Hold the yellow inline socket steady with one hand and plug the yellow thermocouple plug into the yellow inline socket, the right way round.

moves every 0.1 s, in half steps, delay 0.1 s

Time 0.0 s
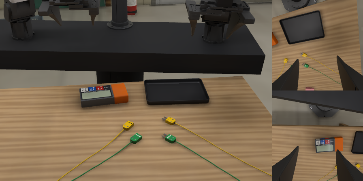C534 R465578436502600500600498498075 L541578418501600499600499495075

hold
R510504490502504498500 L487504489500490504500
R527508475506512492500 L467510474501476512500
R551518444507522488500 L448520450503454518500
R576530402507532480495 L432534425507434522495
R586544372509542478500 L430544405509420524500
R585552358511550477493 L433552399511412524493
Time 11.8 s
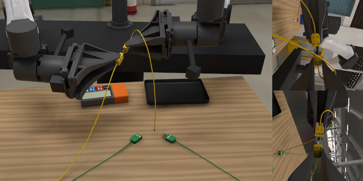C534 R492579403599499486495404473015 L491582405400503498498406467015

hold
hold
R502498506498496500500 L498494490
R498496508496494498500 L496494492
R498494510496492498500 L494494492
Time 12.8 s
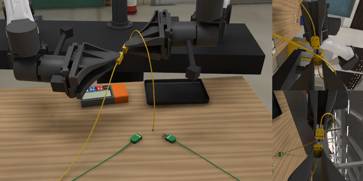C534 R492579404599499488495404473015 L491582405400503497498406467015

R504490534
hold
R503492532
hold
hold
hold
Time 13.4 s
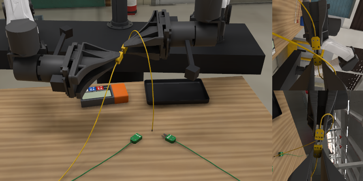C534 R492579404599498489495404474015 L490583405400503496498406466015

hold
R503486516484494497500 L503494478488490499500
R504480504474502495500 L503494480480492499500
R504476504468502493500 L503490478474490497500
R506474510466500492500 L505490474472488497500
R509476522470492493500 L506494466476484497500
R512480533476486495500 L510496459482480497500
R514484535 L510500459
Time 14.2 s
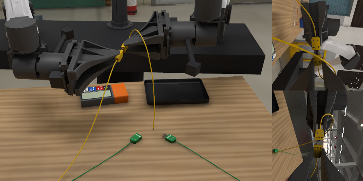C534 R492577404599495487493402483015 L490582404400503495498403475015

hold
hold
hold
L508502464496482498500
hold
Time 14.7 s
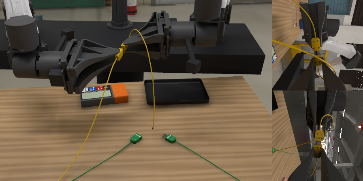C534 R492576404599494487492401486015 L491581404400504494498402478015

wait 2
R512490551490474500500 L508500458498478498500
R511492570490464500500 L510498449498472498500
R512492590488454501500 L515498437498464498500
R513494610488444503500 L523498425498456496500
R514494625486436503500 L532498410498450496500
R515496641484428503500 L541498398496442496500
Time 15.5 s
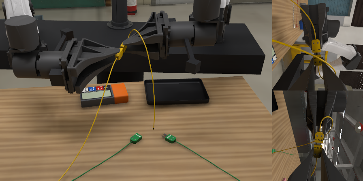C534 R492576405599494489492401486015 L490582403400504493498402478015

R513496660482418505500 L551498384496434496500
R510498678482410505500 L558498369496426494500
R507500694480402505500 L567498357496418494500
R502500706478396507500 L577496346494412494500
R502502708478394507500 L577496344494410494500
R502502708478394507500 L579496344
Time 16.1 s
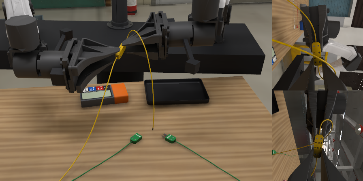C534 R493576407599493492492401486015 L490582403401504491498403478015

hold
hold
hold
R504502682482408507500 L566496365494424494500
R507500658484422505500 L555498383496434496500
R510500634488434505500 L544500404496446496500
R513498608492448502500 L534500422498456496500
R512496582494460500500 L525500443498466498500
R511496556496474500500 L518500459500476498500
R510496536498482500500 L511500473500486498500
R507496518498492498500 L505502488500492500500
R502496500500500498500 L498500502500500500500
R497496484500508498500 L493500514500506500500
R497496480 L493500516500508500500
R497496484
R502496498500500498500 L500500502500500500500
R509496514498494498500 L506502492500494500500
R509496518498492498500 L506502490
hold
R507496514
hold
L504500494500496500535
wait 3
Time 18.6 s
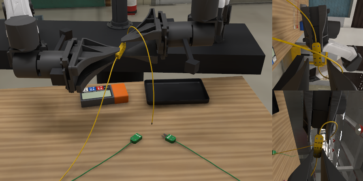C534 R492576405599494490493401486015 L490582404400504492498403478046

L504498498
L515490511496504502500
L529480527494510504500
L564478533496508504500
R504504506502498502500 L596476536496504504500
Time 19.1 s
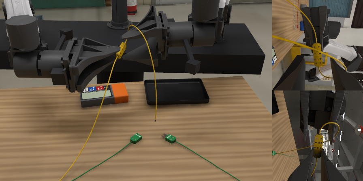C534 R492576406599494491493401486015 L491582404400504492498403477050

R506532490521512515500 L616478533498496506500
R505566474542526532500 L620488530500490504500
R501596472561538555500 L607500529504486504500
R491606484572544575500 L587500524504484502500
R480594505568540587500 L555496519500488502500
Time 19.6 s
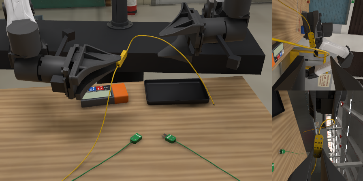C534 R493582403599504484500404473015 L512582406402503483502403475050

R471582523562530591500 L527494517
R466580534556520593500
R466576534550510592500
R463574532546502590500 L500492510
R458568538544496590500
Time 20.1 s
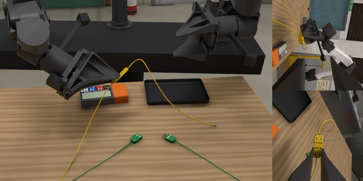C534 R491594403582552477531426441015 L519582407403503476504404474050

R452564540544488592500
R446566545547482596500
R442574547553476600500
R438574547553470600500
R453574528546466592500
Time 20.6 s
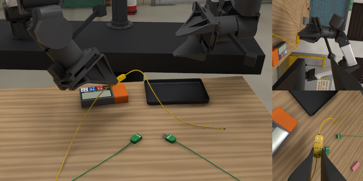C534 R489599403552585492560458432015 L519582407403503476504404474050

R472570503534466579500
R499564478513470555500
R515560469500476536500
R506574494505482526500
R495588512517490521500
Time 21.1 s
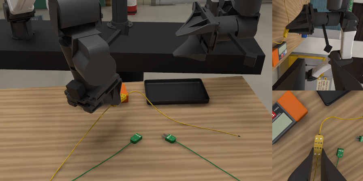C534 R492608396520598505578488439015 L519582407403503476504404474050

R489600515
R492604504517496513500
R501586488504496506500
R509556476494496500500
R507556480494498500500
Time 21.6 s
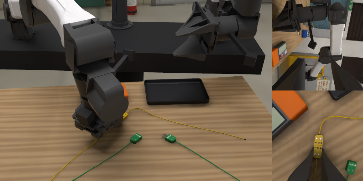C534 R494618394515598509581493441015 L519582407403503476504404474050

R503554486
R501548488
R509536478490498498500
R514522467
hold
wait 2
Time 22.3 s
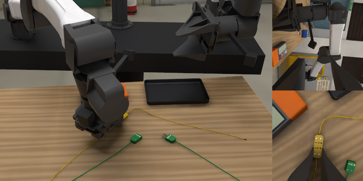C534 R492623396512598514581499441015 L519582407403503476504404474050

R516512467486498495525
hold
R505514484
hold
R498516496
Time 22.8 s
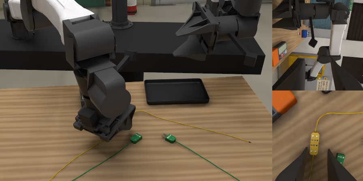C534 R494621392516598508581492441040 L519582407403503476504404474050

R496500500498498502500
R496484504
R494470510498500500500
R495450512496500498500
R498412506488500491500
R508366490475500481500
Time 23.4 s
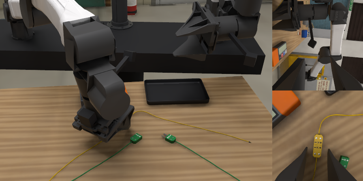C534 R492623396512598513581497441040 L519582407403503476504404474050

R507336486467500478500
R504334492469500479500
R502362496475500483500
R502406498
R500454504
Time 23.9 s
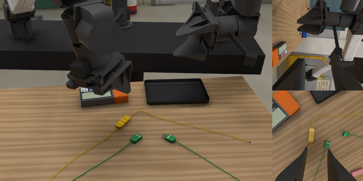C534 R492598395522598499580481443040 L519582407403503476504404474050

R496484508
hold
hold
hold
hold
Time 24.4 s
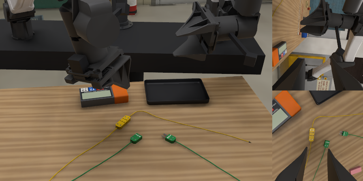C534 R493595394523597496579479443040 L519582407403503476504404474050

hold
hold
hold
hold
hold
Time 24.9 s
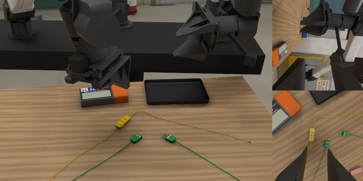C534 R493595394523597496579479443040 L519582407403503476504404474050

hold
hold
hold
hold
hold
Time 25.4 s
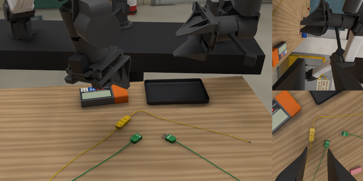C534 R493595394523597496579479443040 L519582407403503476504404474050

done
